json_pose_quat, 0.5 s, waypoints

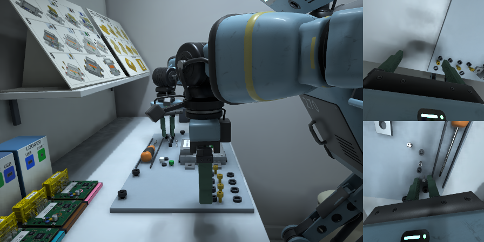R 579 -160 45, 0 -1 -100, 92 39 0, 21. L 447 327 93, 0 0 -100, 1 -100 0, 101. Base. Camera 451 759 308, 8 -97 -23, -100 -7 -4
{"right": {"position": [0.579, -0.160, 0.045], "rotation": [0.003, 0.553, 0.833, -0.002], "gripper": 0.021}, "left": {"position": [0.447, 0.327, 0.093], "rotation": [0.001, -1.000, -0.004, 0.000], "gripper": 0.101}, "base": [0.000, 0.000, 0.000]}

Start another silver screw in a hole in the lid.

{"right": {"gripper": 0.000}}
